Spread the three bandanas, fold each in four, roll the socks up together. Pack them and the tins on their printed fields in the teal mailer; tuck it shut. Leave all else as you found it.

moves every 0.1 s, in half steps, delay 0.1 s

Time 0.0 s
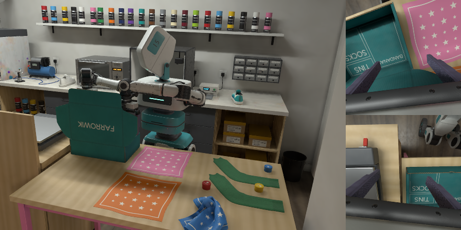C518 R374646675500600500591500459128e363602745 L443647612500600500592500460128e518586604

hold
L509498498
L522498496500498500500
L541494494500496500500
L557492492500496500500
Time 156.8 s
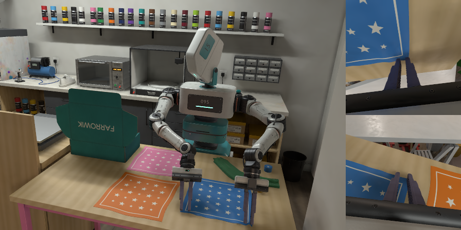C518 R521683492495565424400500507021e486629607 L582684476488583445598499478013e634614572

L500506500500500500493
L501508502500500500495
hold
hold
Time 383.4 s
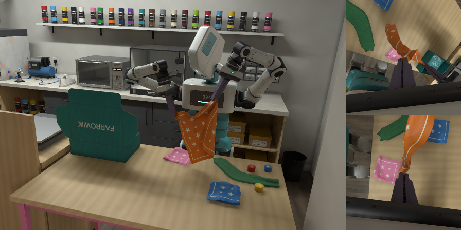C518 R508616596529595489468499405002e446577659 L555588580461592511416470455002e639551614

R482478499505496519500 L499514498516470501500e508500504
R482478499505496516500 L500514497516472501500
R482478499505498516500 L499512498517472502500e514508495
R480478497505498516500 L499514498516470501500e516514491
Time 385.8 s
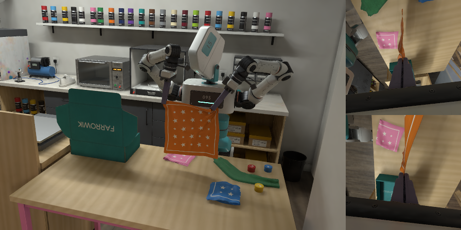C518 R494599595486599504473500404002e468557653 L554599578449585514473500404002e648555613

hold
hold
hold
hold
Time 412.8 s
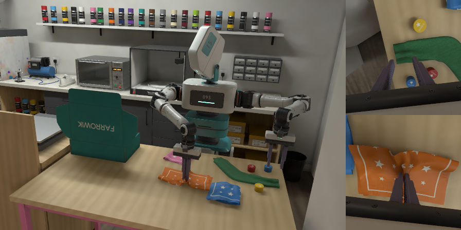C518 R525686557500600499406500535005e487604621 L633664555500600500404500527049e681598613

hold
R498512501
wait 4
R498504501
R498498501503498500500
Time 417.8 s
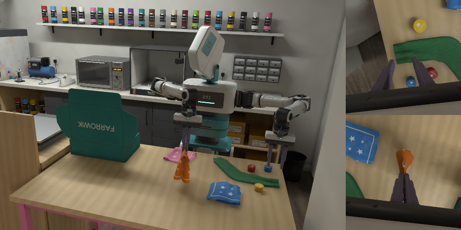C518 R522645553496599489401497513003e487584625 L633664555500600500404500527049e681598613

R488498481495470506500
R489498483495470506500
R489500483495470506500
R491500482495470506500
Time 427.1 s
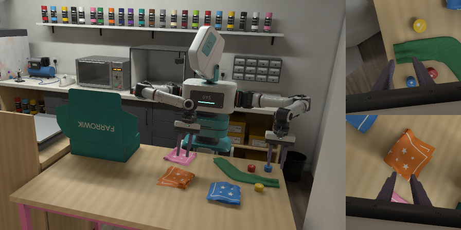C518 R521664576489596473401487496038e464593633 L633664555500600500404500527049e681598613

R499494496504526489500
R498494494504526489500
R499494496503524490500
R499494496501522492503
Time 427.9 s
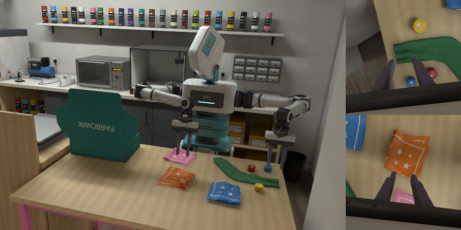C518 R520661574495598479404500527041e464594633 L633664555500600500404500527049e681598613

hold
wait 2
L502514499500500503503
L502528496501500504509
L504544495502502506500
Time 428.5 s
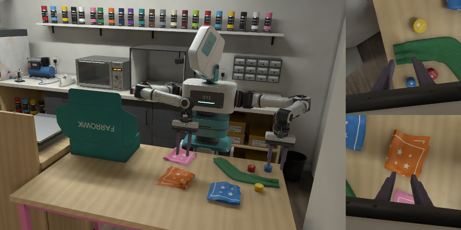C518 R521661574495598479404500527041e464594633 L633666555499600500404499527049e681599613

L504554495502502509515
L506556495502500509500
L505552494502500509500
L504542495500500507500
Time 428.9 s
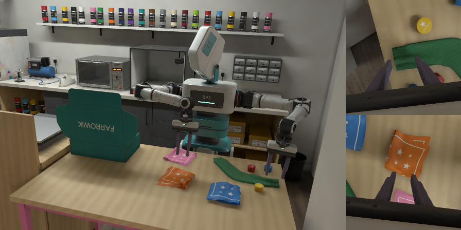C518 R521661574495598479404500527041e464594633 L634677553493600502404492527064e682602614

L502530499
L500520500
L500516500500500500500
L500512500
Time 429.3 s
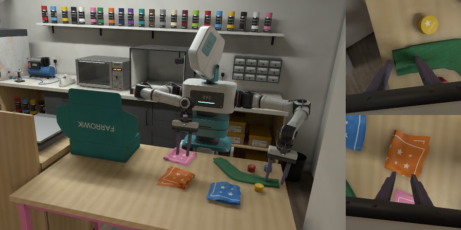C518 R521661574495598479404500527041e464594633 L634683553490599502404490527064e682605614

L500510500
hold
hold
hold
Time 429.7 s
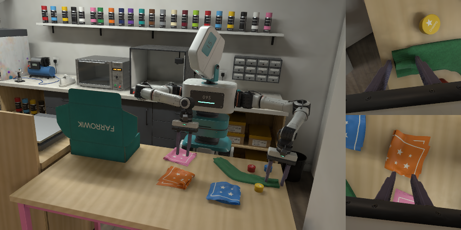C518 R521661574495598479404500527041e464594633 L634685553490599502404490527064e682605613

L500500500
L500504500
L500506500
L500506500
R500500500 L498508501500500500492
L496506501
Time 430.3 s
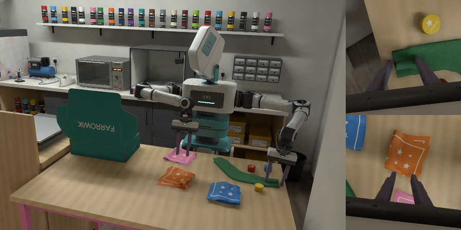C518 R521661574495598479404500527041e464594633 L634686553490600502404490527064e682605613

L492506503501500502484
L490506503
L487504503501500502476
L488504504
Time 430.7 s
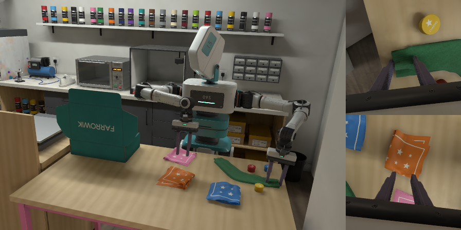C518 R521661574495598479404500527041e464594633 L634686553491600502404491527049e681605613

L492504503501500502492
L492504503
L492506503500500500492
L490506503
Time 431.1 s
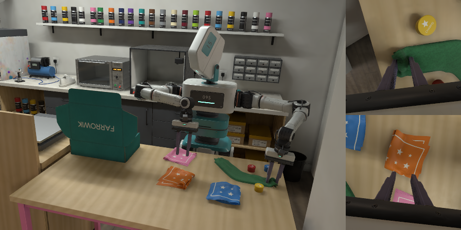C518 R520661574495598479404500527041e464594633 L632686554490599503404490527032e681605612

L492506503500500500492
L492506503
L492508503500500500492
L488506504500500500492
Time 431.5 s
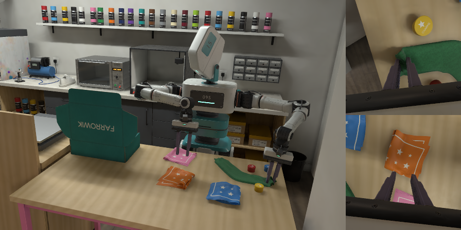C518 R520661574495598479404500527041e464594633 L630686554490599502404489527016e681605612

L488506504500500500495
L492508503500500500495
hold
hold
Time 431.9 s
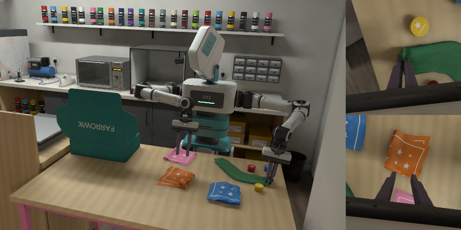C518 R520661574495598479404500527041e464594633 L628686554490599502404490527007e680605612

L498504501500500493500
L498502501499500488500
L497498502497500482500
L495492504495500476500
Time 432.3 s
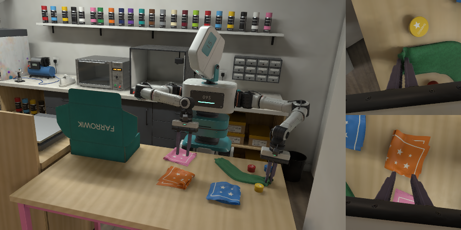C518 R520661574495598479404500527041e464594633 L628685555494600501404494527007e679605610

L492488503493500470500
L491486502491500469500
L493486500491500469500
L491490502491500469500
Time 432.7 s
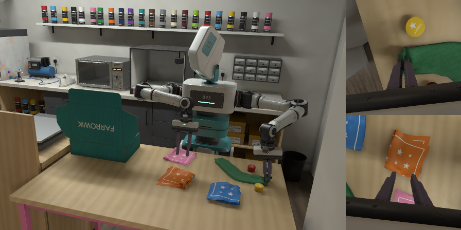C518 R520661574495598479404500527041e464594633 L627683555515599496405515527007e673602605

L490492503491500469500
L490494503493500470500
L490494503491500469500
L488496504491500469500e436488466
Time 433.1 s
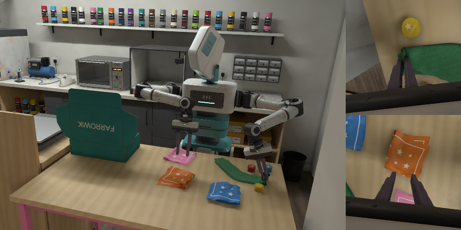C518 R521661574495598479404500527041e464594633 L625681556537592490411538525007e663600598

L488500504491500469500
L488500504490500470500
L489504506493500470500
L489506506493500470500
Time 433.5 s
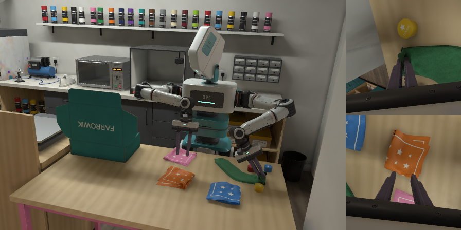C518 R520661574495598479404500527041e464594633 L622681557558580484423560522006e649599591

L488506504493500470500
L490504503493500475500
L491504502494500482500
L494504502496500488500
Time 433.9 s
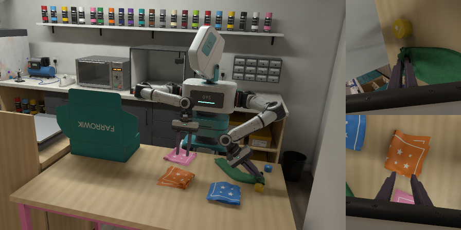C518 R520661574495598479404500527041e464594633 L620682557573565480437576518006e635602587

L497500502498500491500
hold
hold
hold
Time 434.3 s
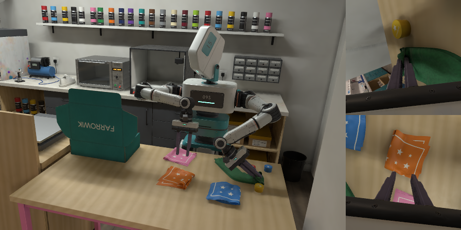C518 R521661574495598479404500527041e464594633 L619682558578559479443580516006e630604586

hold
L502498499500500503508
L503496498500500503516
L503494498
L503492498
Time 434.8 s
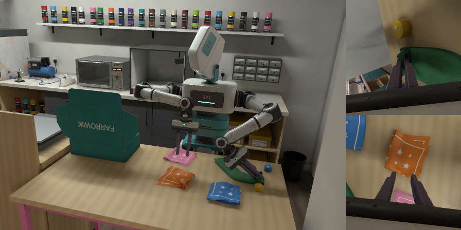C518 R521661574495598479404500527041e464594633 L619681558577560478442580516017e631603586

L503496498
hold
L498496501501500502500
L492496503
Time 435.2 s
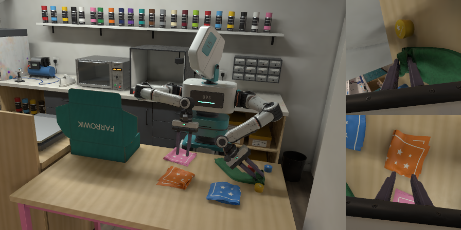C518 R521661574495598479404500527041e464594633 L620680557577561478442580516022e632603586

L484494505501500504500e493486500
L479492506500500507500e487482500
L476488505502500509500e491476502
L475488507503500510500e494480502
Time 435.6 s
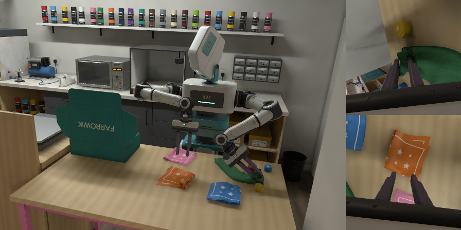C518 R520661574495598479404500527041e464594633 L617679558575563479439578517022e631600586

L479486506505500514500e511482504
L485482504505500516506
L494478502507500522500
L502474499508500527510
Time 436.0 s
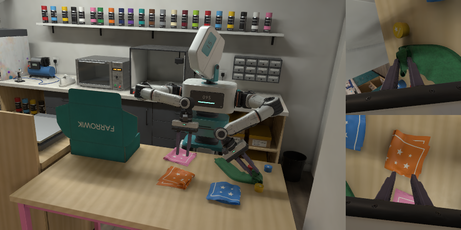C518 R521661574495598479404500527041e464594633 L612675559568571481432571519022e633596587

L506474498507500530500
L509476498507500530504
L510478497509500531500
L513484497509500531503
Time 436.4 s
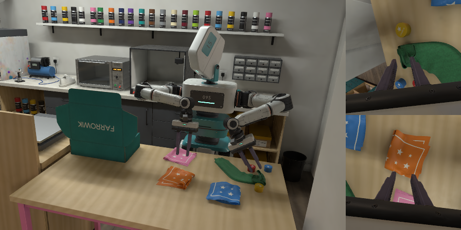C518 R521661574495598479404500527041e464594633 L613670559551585485418553523037e648592592

L515492496509500531500
L518498497510500530504
L521500494510500530500
L521504494507500530503
